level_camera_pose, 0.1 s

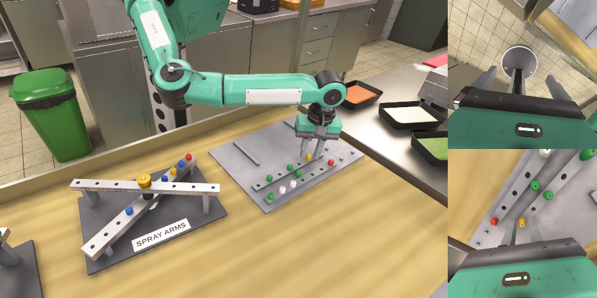R 255 509 580, 1 100 0, -99 1 12, 28. L 142 197 1020, 0 100 -1, -56 0 -83, 110. Base. Camera 549, 1 65 76, 100 -1 0
R564627395501600500401501512028 L536549505500600499444500417110 B500500500

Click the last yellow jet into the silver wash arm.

R564629395501600500401501512028 L536549505500600500444500417110
